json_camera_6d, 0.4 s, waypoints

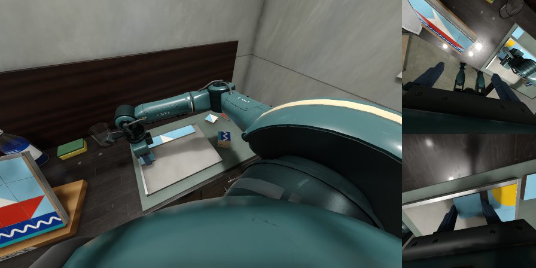R -225 94 558, 0 69 73, -46 -65 61, 54. L -391 -16 188, 0 70 72, 71 -51 49, 110. Base. Head -45 46. Camera 499, 0 -69 -72
{"right": {"position": [-0.225, 0.094, 0.558], "rotation": [-0.890, 0.333, -0.312, -0.457, -0.648, 0.610], "gripper": 0.054}, "left": {"position": [-0.391, -0.016, 0.188], "rotation": [-0.708, -0.505, 0.494, 0.706, -0.507, 0.494], "gripper": 0.110}, "base": [0.000, 0.000, 0.000], "head": [-0.779, 0.803]}

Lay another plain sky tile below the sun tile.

{"right": {"position": [-0.226, 0.096, 0.559], "rotation": [-0.890, 0.332, -0.313, -0.456, -0.648, 0.610], "gripper": 0.070}, "left": {"position": [-0.391, -0.015, 0.188], "rotation": [-0.708, -0.505, 0.494, 0.706, -0.507, 0.494], "gripper": 0.110}, "base": [0.000, 0.000, 0.000], "head": [-0.779, 0.802]}
